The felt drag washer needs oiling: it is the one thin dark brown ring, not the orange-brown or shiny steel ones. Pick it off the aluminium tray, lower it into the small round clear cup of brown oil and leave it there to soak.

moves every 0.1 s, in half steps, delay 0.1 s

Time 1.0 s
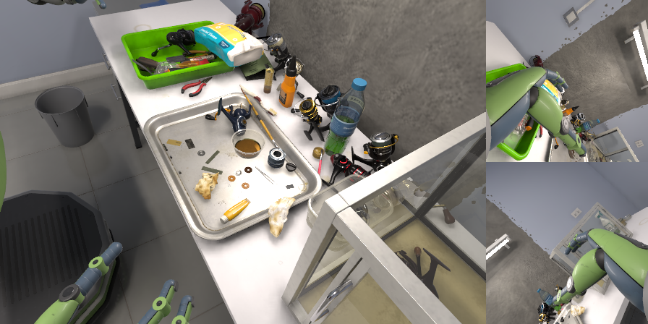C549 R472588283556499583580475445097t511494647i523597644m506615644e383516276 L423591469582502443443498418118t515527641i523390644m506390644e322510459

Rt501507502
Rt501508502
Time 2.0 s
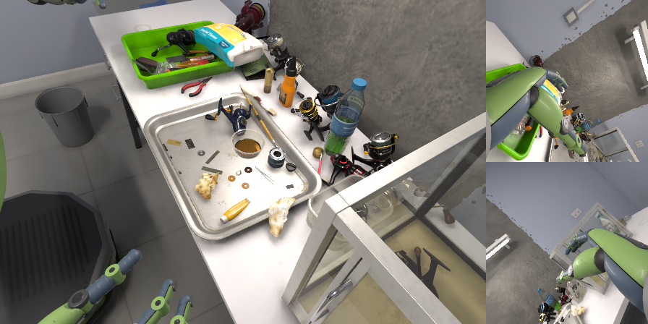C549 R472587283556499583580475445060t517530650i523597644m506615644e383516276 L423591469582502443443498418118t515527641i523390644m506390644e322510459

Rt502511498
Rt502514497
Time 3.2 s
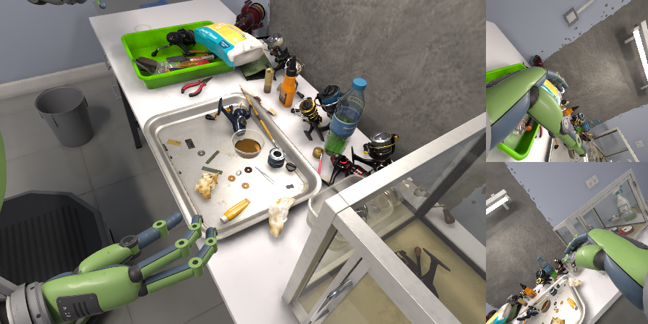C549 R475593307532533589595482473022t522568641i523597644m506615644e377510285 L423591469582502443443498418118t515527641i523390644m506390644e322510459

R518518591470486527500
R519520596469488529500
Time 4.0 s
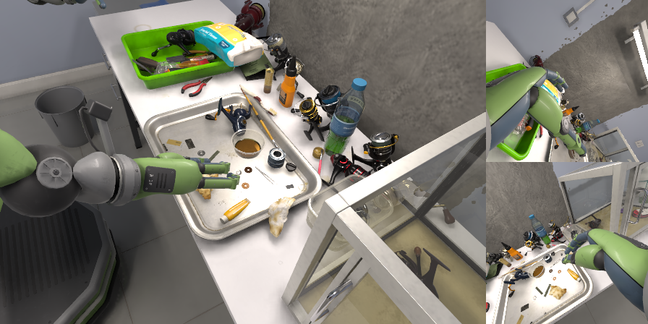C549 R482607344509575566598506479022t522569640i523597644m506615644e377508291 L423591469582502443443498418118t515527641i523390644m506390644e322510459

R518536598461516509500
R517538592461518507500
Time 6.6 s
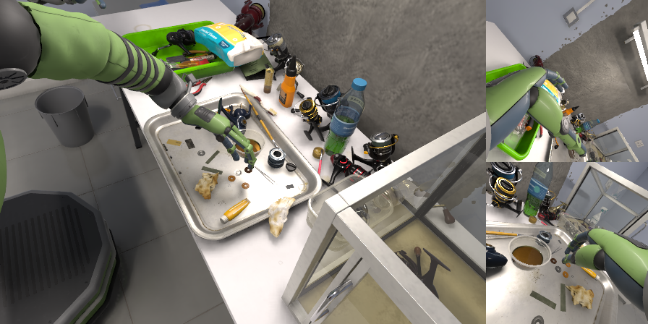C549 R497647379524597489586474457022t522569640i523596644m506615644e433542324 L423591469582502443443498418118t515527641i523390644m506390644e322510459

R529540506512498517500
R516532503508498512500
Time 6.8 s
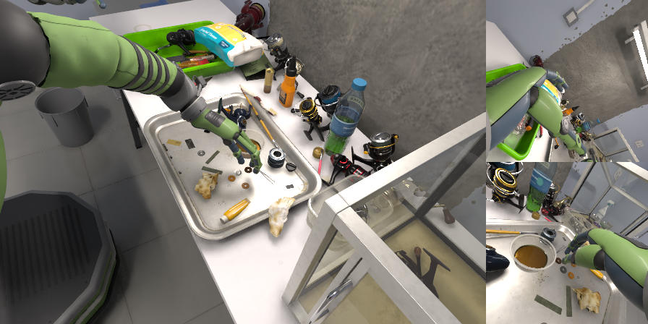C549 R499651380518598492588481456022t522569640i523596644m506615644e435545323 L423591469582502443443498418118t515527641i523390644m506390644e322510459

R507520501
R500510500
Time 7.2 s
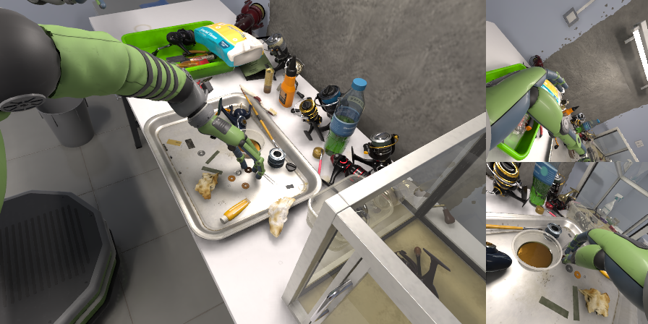C549 R500654380515599494588484456022t522569640i523596644m506615644e436547323 L423591469582502443443498418118t515527641i523390644m506390644e322510459

R498502499
hold
R498502499t501500499
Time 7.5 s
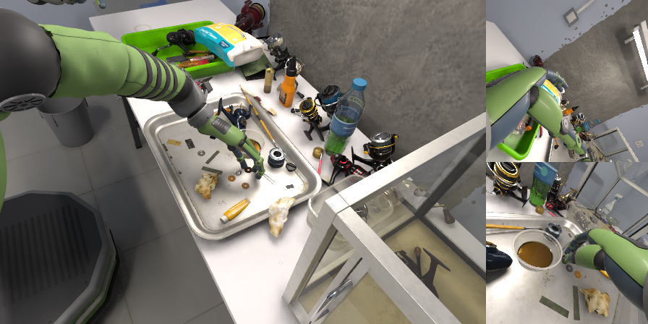C549 R500654380515599494588484456021t522569640i523596644m506615644e436547323 L423591469582502443443498418118t515527641i523390644m506390644e322510459

Rt502502498
Rt502501499
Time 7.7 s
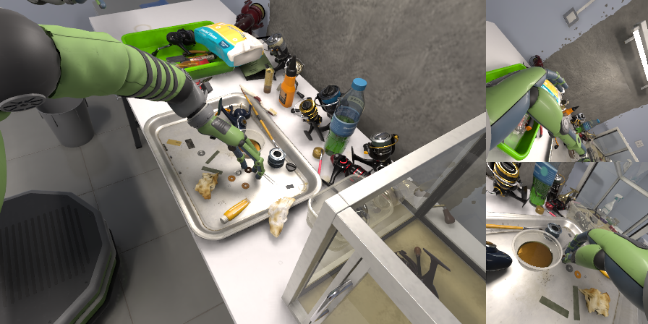C549 R500654380515599494588484456021t523570639i523596644m506615644e436547323 L423591469582502443443498418118t515527641i523390644m506390644e322510459

R498494499t501499500
R498488499t499495502
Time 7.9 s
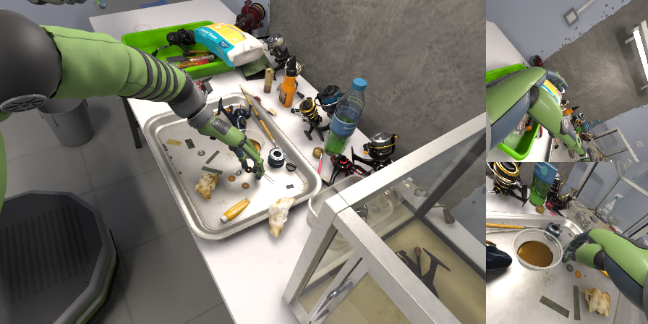C549 R500654380515599494588484456020t524571639i523596644m506615644e436547323 L423591469582502443443498418118t515527641i523390644m506390644e322510459

R497490500t498495503
R496494502t498498501
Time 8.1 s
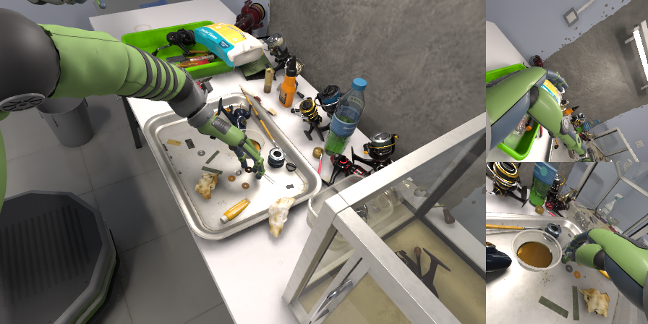C549 R500653380515599494588484456024t523567640i523596644m506615644e436546323 L423591469582502443443498418118t515527641i523390644m506390644e322510459

R496500502t499501500
R499504502
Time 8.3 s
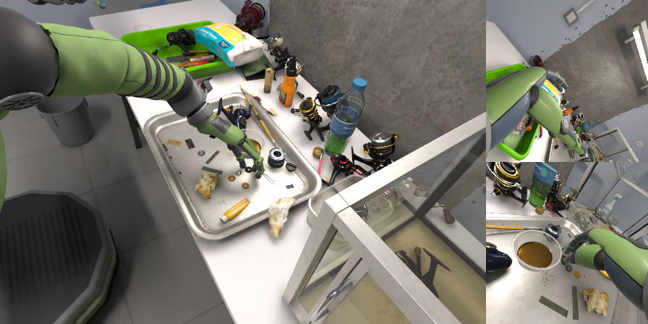C549 R500653380515599494588484456024t522567641i523596644m506615644e436546323 L423591469582502443443498418118t515527641i523390644m506390644e322510459

hold
hold
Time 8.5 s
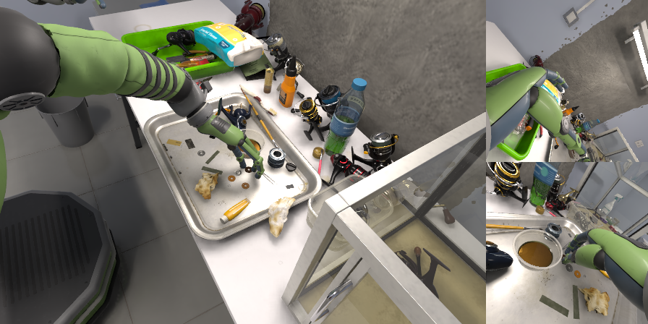C549 R500654380515599494588484456022t522568640i523596644m506615644e436546323 L423591469582502443443498418118t515527641i523390644m506390644e322510459

hold
Rt501500500
hold
Ri501490500m500489501
hold
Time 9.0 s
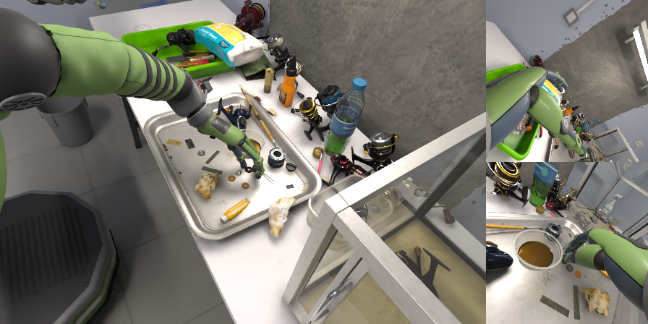C549 R500654380515599494588484456019t523569640i523594644m506612644e436546323 L423591469582502443443498418118t515527641i523390644m506390644e322510459

Ri500490500m500489501
Rt499499500i499492500m500489500
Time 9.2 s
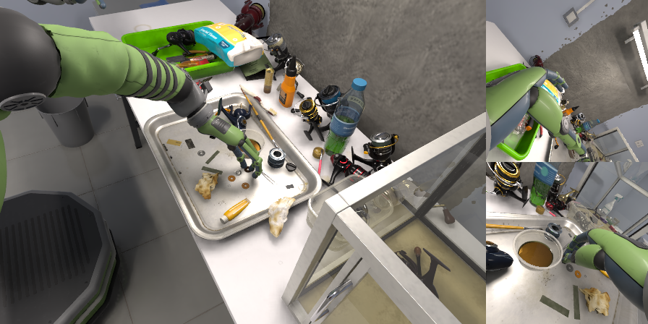C549 R500654380515599494588484456011t523569640i524587644m506604645e436546323 L423591469582502443443498418118t515527641i523390644m506390644e322510459

Rt499498501i499492500m500489500
Rt499499501i499493500m500490500
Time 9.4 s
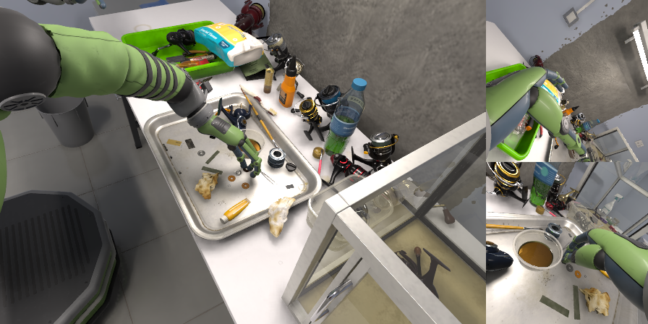C549 R500654380515599494588484456006t523568641i523583644m506594645e436546323 L423591469582502443443498418118t515527641i523390644m506390644e322510459

Rt499499501i499493500m500493499
Rt500501499i499491499
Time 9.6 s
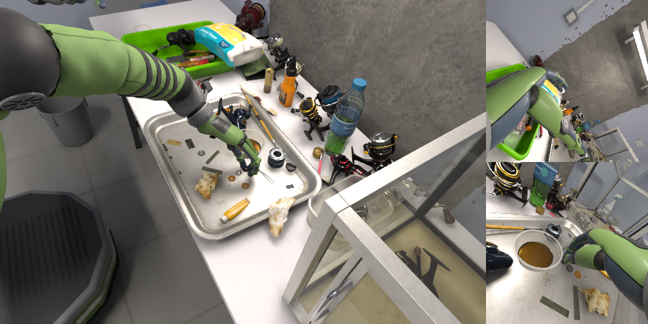C549 R500653380516599494588483456005t522567641i523583644m506591645e436546323 L423591469582502443443498418118t515527641i523390644m506390644e322510459

Rt500503498i500490499
R496502499t500502499i500491499
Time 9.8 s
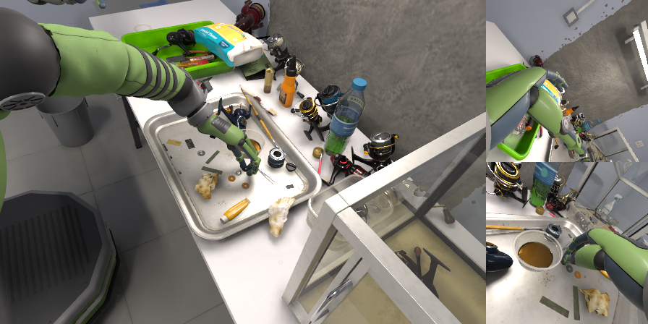C549 R500654380516599494588483456004t522566641i523581644m506589644e436546323 L423591469582502443443498418118t515527641i523390644m506390644e322510459

Rt501506497i500493499
Rt501508497i500494499
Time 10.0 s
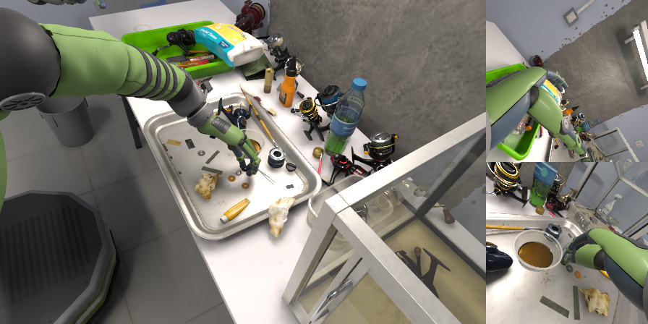C549 R500654380516599494588483456004t522566641i523581644m506589644e436546323 L423591469582502443443498418118t515527641i523390644m506390644e322510459

Rt502509496i500495499
Ri499496499
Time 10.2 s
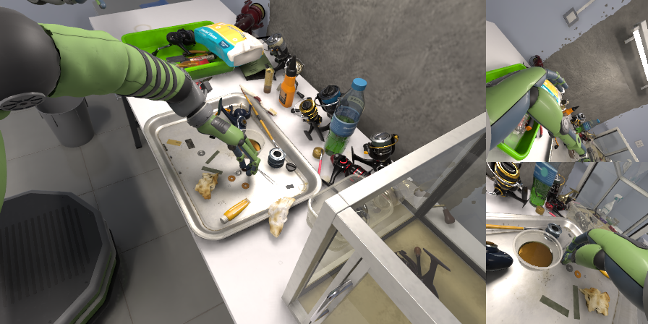C549 R500654380516599494588483456003t523567640i524582644m506589644e436546323 L423591469582502443443498418118t515527641i523390644m506390644e322510459

R498498499i499496499
R500496500t501506498
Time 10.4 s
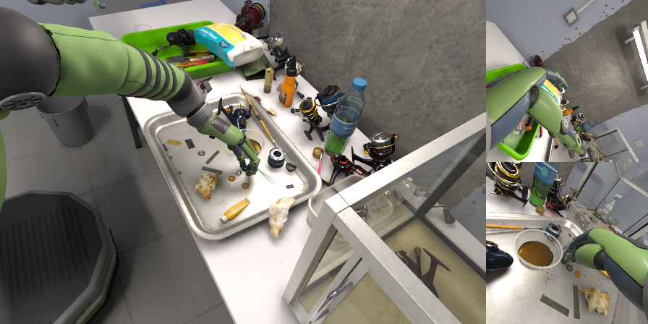C549 R500654380515599494588484456003t523569640i523583644m506589644e436546323 L423591469582502443443498418118t515527641i523390644m506390644e322510459

R500490500t500504499i498494499
R500486500
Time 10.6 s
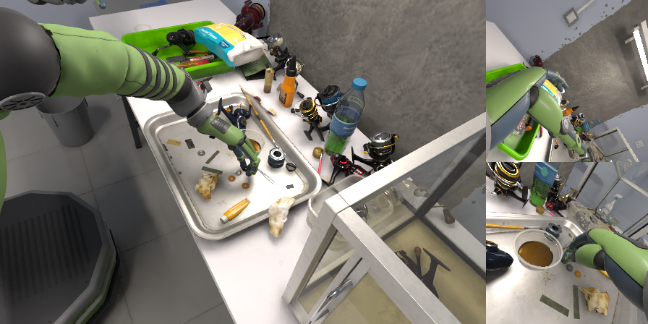C549 R500653380515599494588484456003t523568640i523583644m506589644e436546323 L423591469582502443443498418118t515527641i523390644m506390644e322510459

R498476499
R498466499e493488489
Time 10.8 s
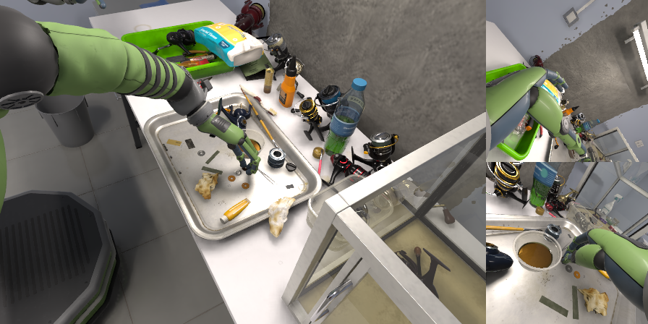C549 R500652380515599494588484456003t522568641i522583644m506589644e435545323 L423591469582502443443498418118t515527641i523390644m506390644e322510459

R498454499
R498444499
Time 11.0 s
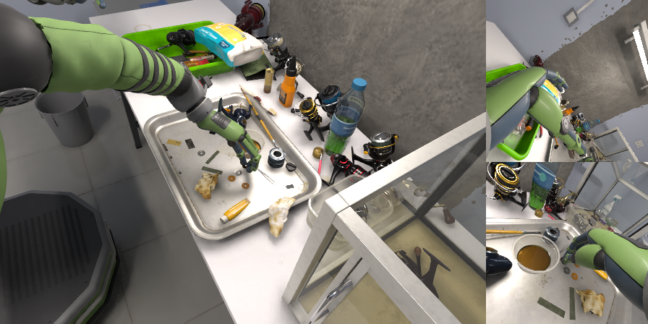C549 R500648380515599494589484456003t522568641i522583644m506589644e435544321 L423591469582502443443498418118t515527641i523390644m506390644e322510459

R498450499
R497468500
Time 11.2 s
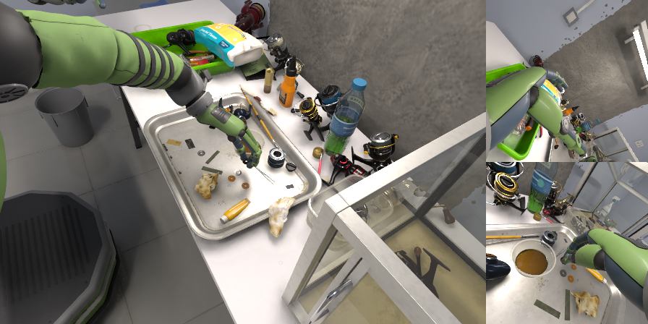C549 R500643380515599494588484456003t522568641i522583644m506589644e433541320 L423591469582502443443498418118t515527641i523390644m506390644e322510459

R497488500
hold
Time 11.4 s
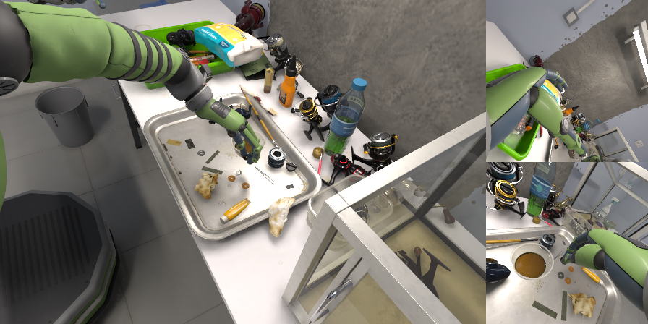C549 R500642380515599494588484456003t522568641i522583644m506589644e432540320 L423591469582502443443498418118t515527641i523390644m506390644e322510459

hold
hold
R499490504
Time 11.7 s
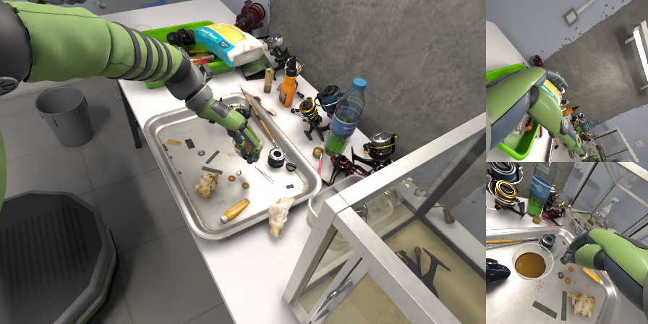C549 R500642380515599494588484456003t522568641i522583644m506589644e432540320 L423591469582502443443498418118t515527641i523390644m506390644e322510459

R500480510502500501500
R500472526
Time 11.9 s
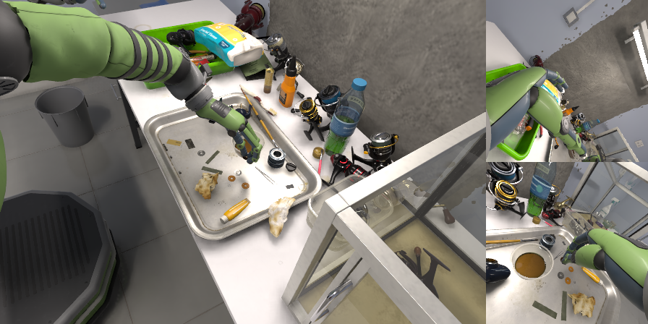C549 R500641381515599494589484456003t522568641i522583644m506589644e432540321 L423591469582502443443498418118t515527641i523390644m506390644e322510459

R501472537502500504500
R500478550501500506500
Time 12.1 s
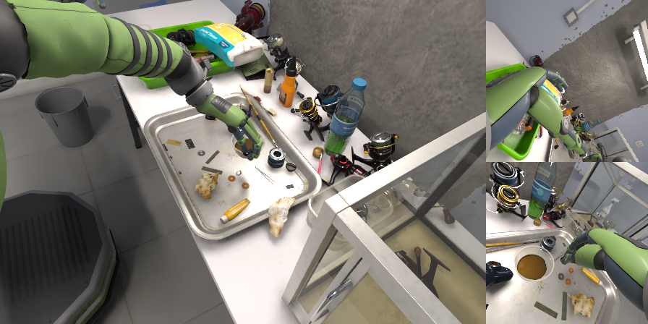C549 R500639383514599495589485456003t522568641i522583644m506589644e432540322 L423591469582502443443498418118t515527641i523390644m506390644e322510459

R502484554
R500494557500500503500
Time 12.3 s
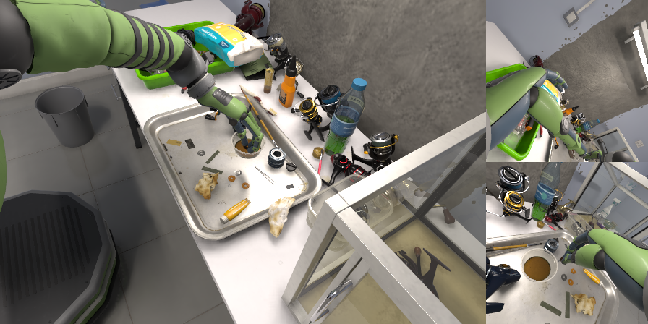C549 R500637388512599495589487456003t522568641i522583644m506589644e432541325 L423591469582502443443498418118t515527641i523390644m506390644e322510459

R499504554502500504500
R500518547502500504500
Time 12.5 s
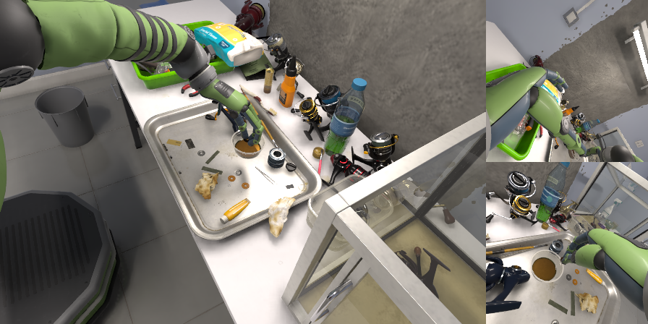C549 R500637394511599495589488456003t522568641i522583644m506589644e433543329 L423591469582502443443498418118t515527641i523390644m506390644e322510459

R499532536500500503500
R499540520
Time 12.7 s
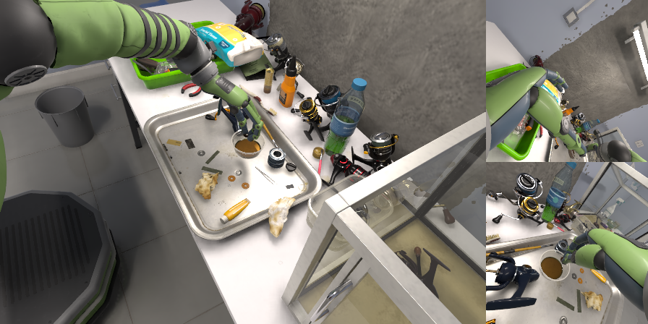C549 R500638397510599495589489456003t522568641i522583644m506589644e435545332 L423591469582502443443498418118t515527641i523390644m506390644e322510459

R499540507
R500538500
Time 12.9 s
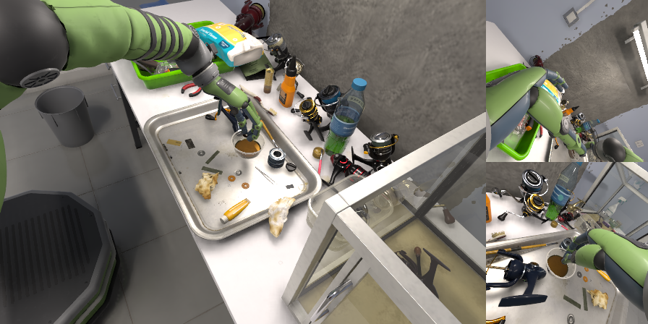C549 R500642399509599495589489456003t522568641i522583644m506589644e436548334 L423591469582502443443498418118t515527641i523390644m506390644e322510459

R498534499e513524503
R498528499
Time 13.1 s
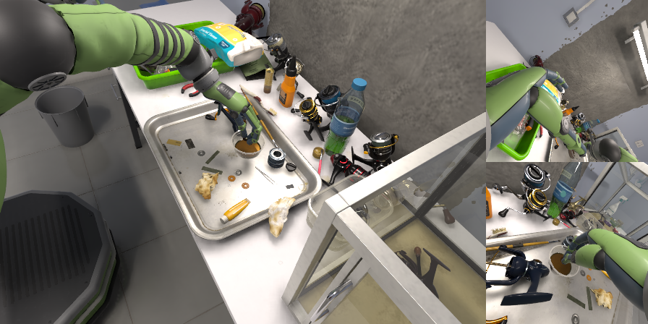C549 R500647399510599495589489456003t522568641i522583644m506589644e437549334 L423591469582502443443498418118t515527641i523390644m506390644e322510459

R498524499
R498516499
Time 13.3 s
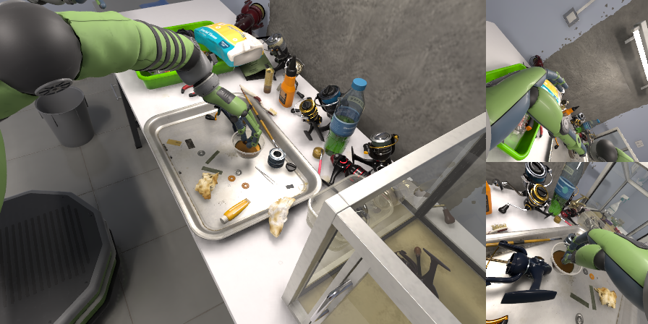C549 R500649399510599495589489456003t522568641i522583644m506589644e438551334 L423591469582502443443498418118t515527641i523390644m506390644e322510459

R498514499
hold
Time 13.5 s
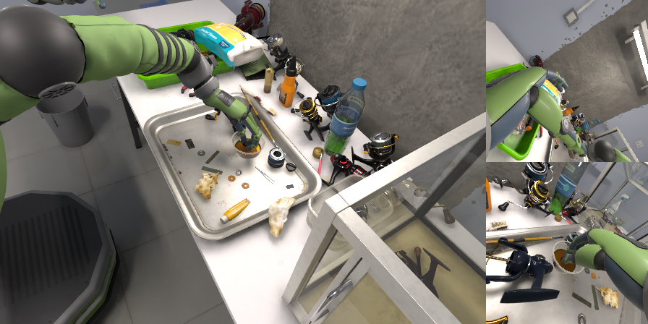C549 R500650399510599495589489456003t522568641i522583644m506589644e438552334 L423591469582502443443498418118t515527641i523390644m506390644e322510459

hold
hold
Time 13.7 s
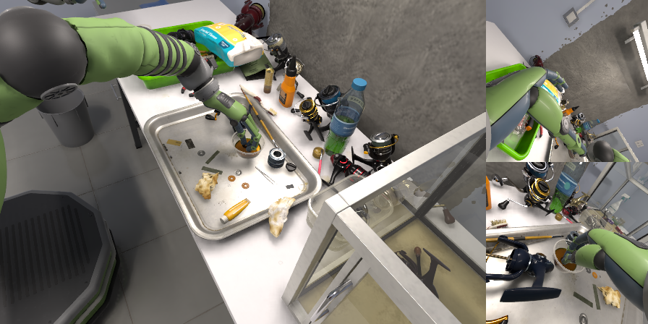C549 R500651399510599495589489456003t522568641i522583644m506589644e438552335 L423591469582502443443498418118t515527641i523390644m506390644e322510459

Rt501501500i500508500
Rt501502499i499510500
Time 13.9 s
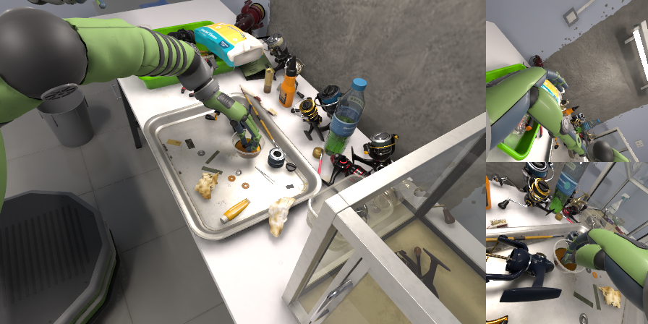C549 R500651399510599495589489456003t522568641i522583644m506589644e438552334 L423591469582502443443498418118t515527641i523390644m506390644e322510459

Rt501502499i499510500
Rt500500499i500505500
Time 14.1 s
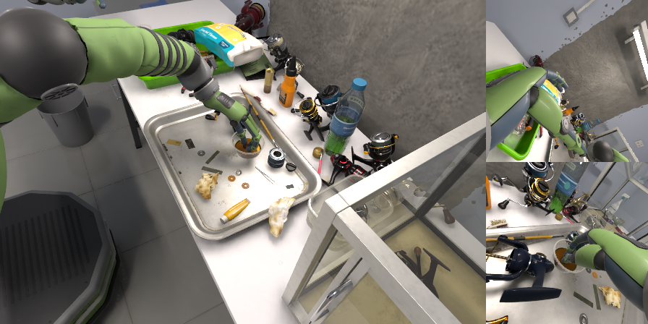C549 R500651399510599495589489456006t523569640i521591644m506589644e438552334 L423591469582502443443498418118t515527641i523390644m506390644e322510459

Rt500499500i501500500
Ri502499500
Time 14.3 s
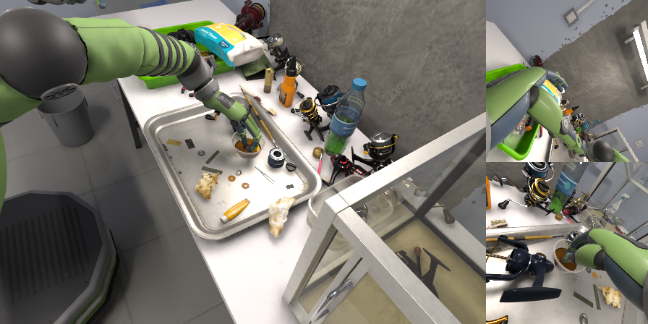C549 R500651399510599495589489456007t523569639i521593644m506589644e438552334 L423591469582502443443498418118t515527641i523390644m506390644e322510459

hold
Ri501499500
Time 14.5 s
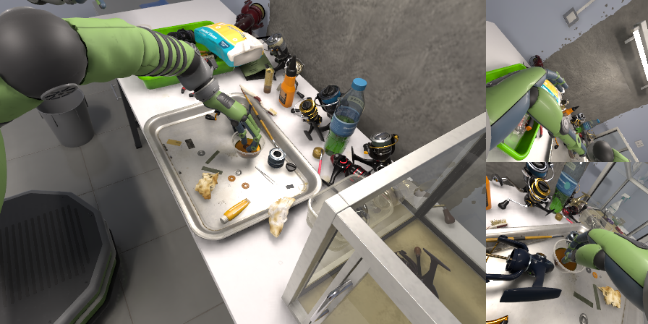C549 R500651399510599495589489456007t523569640i523593644m506589644e438552334 L423591469582502443443498418118t515527641i523390644m506390644e322510459

hold
hold
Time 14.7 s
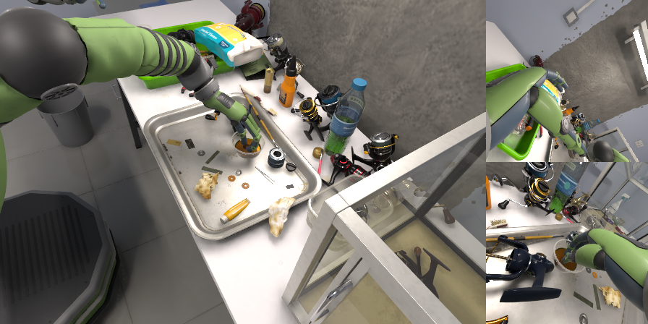C549 R500651399510599495589489456007t523569640i523592644m506589644e438552334 L423591469582502443443498418118t515527641i523390644m506390644e322510459

R497492500
R497484500
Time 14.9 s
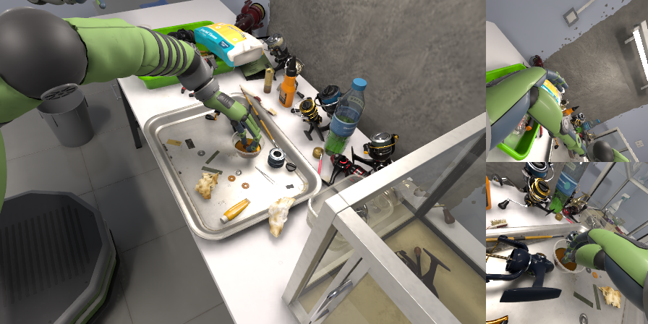C549 R500651399510599495589489456007t523569640i523592644m506589644e438552334 L423591469582502443443498418118t515527641i523390644m506390644e322510459

R498472499
R498462499
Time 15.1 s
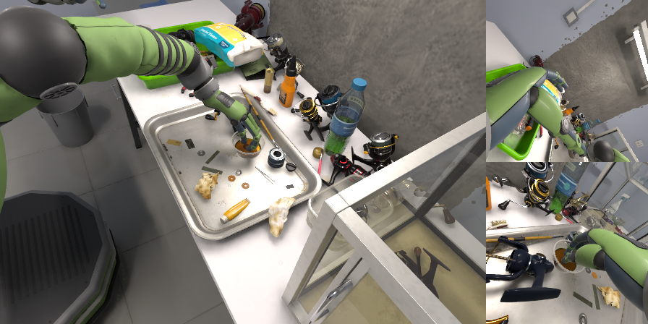C549 R500650399510599495589489456007t523569640i523592644m506589644e438551334 L423591469582502443443498418118t515527641i523390644m506390644e322510459

R498450499
R498440499
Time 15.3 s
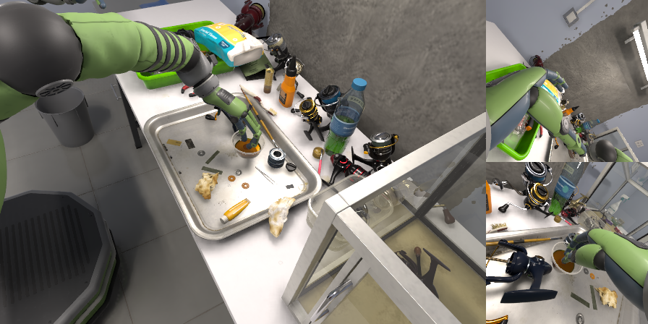C549 R500646399510599495589489456007t523569640i523592644m506589644e437549333 L423591469582502443443498418118t515527641i523390644m506390644e322510459

R498434499
R498436499
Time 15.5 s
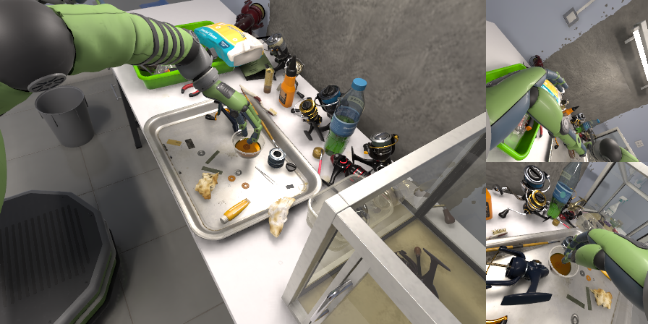C549 R500639399510599495589489456007t523569640i523592644m506589644e435546333 L423591469582502443443498418118t515527641i523390644m506390644e322510459

R497454500
hold
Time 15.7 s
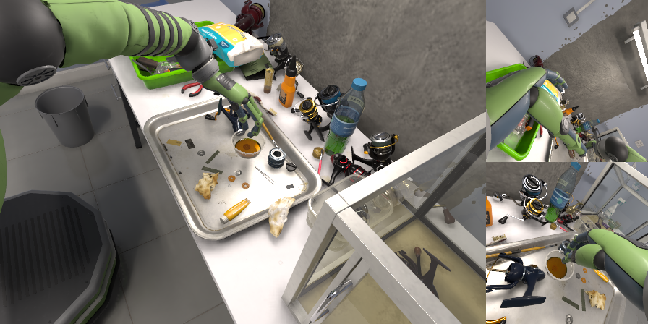C549 R500635399510599495589489456007t523569640i523592644m506589644e434543332 L423591469582502443443498418118t515527641i523390644m506390644e322510459

hold
hold
